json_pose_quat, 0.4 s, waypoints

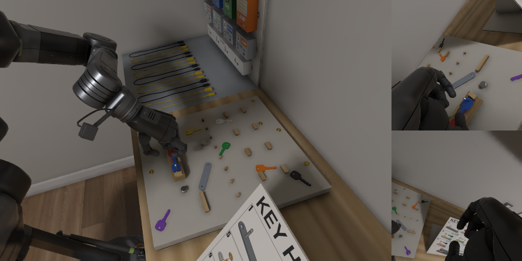R 299 46 563, 0 0 -100, 100 0 0, 11, tips 18 29 106, 17 65 108, 6 44 74, -10 40 66, -21 39 60. L 352 158 95, 0 1 -100, -98 18 0, 16, tips 18 -25 107, 17 -69 108, 7 -43 74, -10 -40 66, -21 -39 59. Base. Camera 472 -204 533, -8 71 -70, 99 -1 -12
{"right": {"position": [0.299, 0.046, 0.563], "rotation": [0.000, 0.707, 0.707, -0.002], "gripper": 0.011, "thumb": [0.018, 0.029, 0.106], "index": [0.017, 0.065, 0.108], "middle": [0.006, 0.044, 0.074], "ring": [-0.010, 0.040, 0.066], "little": [-0.021, 0.039, 0.060]}, "left": {"position": [0.352, 0.158, 0.095], "rotation": [0.001, -0.640, 0.768, 0.004], "gripper": 0.016, "thumb": [0.018, -0.025, 0.107], "index": [0.017, -0.069, 0.108], "middle": [0.007, -0.043, 0.074], "ring": [-0.010, -0.040, 0.066], "little": [-0.021, -0.039, 0.059]}, "base": [0.000, 0.000, 0.000]}

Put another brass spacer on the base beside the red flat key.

{"right": {"position": [0.297, 0.046, 0.563], "thumb": [0.018, 0.028, 0.106], "middle": [0.006, 0.044, 0.075], "ring": [-0.010, 0.041, 0.066], "little": [-0.020, 0.039, 0.060]}, "left": {"position": [0.311, 0.164, 0.080], "rotation": [-0.003, -0.280, 0.960, 0.003], "gripper": 0.015}}
